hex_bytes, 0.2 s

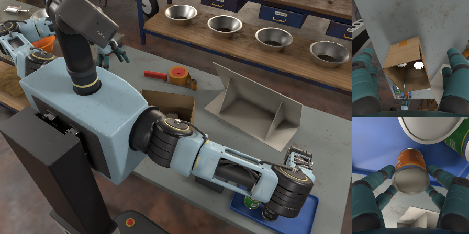R 382 985 565, 5 99 15, -96 1 29, 48, tips 19 -31 131, 19 33 131, -19 30 131, -19 -29 131. L -265 756 991, 18 98 -11, 51 0 86, 112, tips 19 66 131, 19 -66 131, -19 -66 131, -19 67 131. Base. Camera 1839, -1 73 68, 100 1 0

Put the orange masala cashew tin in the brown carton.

8027FC800800800800BBC8008C07B68006E27788006E876C80092476D80080080080080080000F800800800800800800800800800800800800800800800
